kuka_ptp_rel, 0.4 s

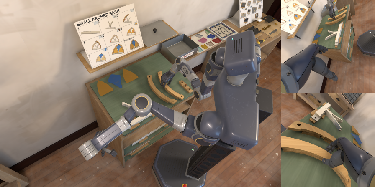R joints 66 10 -20 80 40 -95 -98, 355 -360 49, 0 0 -100, 60 80 0, 25, tips 16 24 125, 21 65 127, 4 65 128, -10 40 66, -21 39 60. L joints 2 92 106 57 -78 -107 -141, 521 341 279, -1 0 -100, -9 100 0, 96, tips 15 12 123, 21 -106 124, 4 -106 125, -13 -107 122, -28 -104 102. Torso joints 738. Base. Camera 249 655 1314, 17 -55 -81, -93 -35 4

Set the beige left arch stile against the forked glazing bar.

R: PTP_REL {A1 -0.23, A2 0.67, A3 0.43, A4 4.49, A5 0.55, A6 -4.03, A7 3.18}
R: GRIP(10.3)
L: PTP_REL {A1 0.02, A2 0.00, A3 0.00, A4 0.03, A5 0.00, A6 -0.02, A7 -0.05}
